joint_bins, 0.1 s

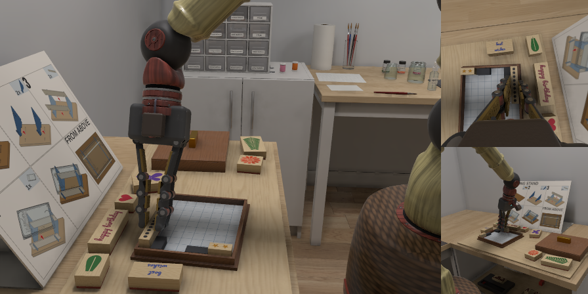R joints -7 8 26 99 31 47 -102, 559 165 851, 2 38 -93, 100 -5 0, 16. Torso joints 47. Camera 388 786 1216, 9 -93 -36, -99 -11 1

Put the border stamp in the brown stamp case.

128 128 128 128 128 128 128 51 128
